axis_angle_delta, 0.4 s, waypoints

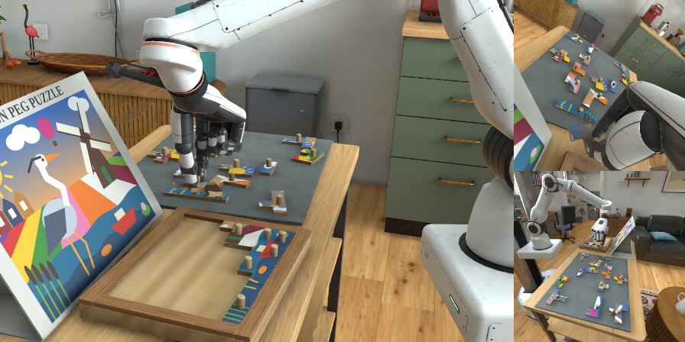R 606 -122 857, 2 -1 -100, -43 -91 0, 0, tips 22 51 177, 23 80 179, 9 62 96, -14 58 85, -30 57 77. Base. Camera 555 983 1301, -5 -93 -37, -100 4 3

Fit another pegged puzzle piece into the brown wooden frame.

position: -1.8 6.1 0.0; rotation: 0.04 0.03 -1.00 26.6; thumb: 0.1 0.5 -0.2; index: 0.0 -0.6 -0.2; middle: 0.0 0.0 0.0; ring: 0.0 0.0 0.1; little: 0.1 0.0 0.1
base: 0.0 0.0 0.0
